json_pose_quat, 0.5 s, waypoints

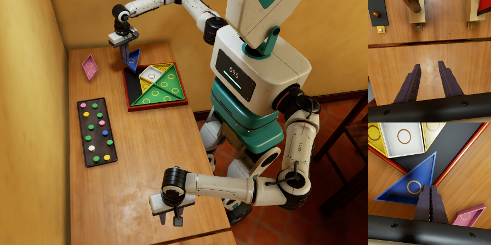R 320 -554 88, 0 0 -100, 99 17 0, 3. L 540 250 118, 0 0 -100, 97 -24 0, 40. Base. Camera 763 540 1096, -38 -49 -79, -84 53 8
{"right": {"position": [0.320, -0.554, 0.088], "rotation": [0.001, -0.644, -0.765, 0.001], "gripper": 0.003}, "left": {"position": [0.540, 0.250, 0.118], "rotation": [0.001, -0.787, -0.617, -0.002], "gripper": 0.040}, "base": [0.000, 0.000, 0.000]}

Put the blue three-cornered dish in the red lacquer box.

{"right": {"position": [0.340, -0.527, 0.074], "rotation": [0.000, -0.811, -0.584, 0.002], "gripper": 0.000}}
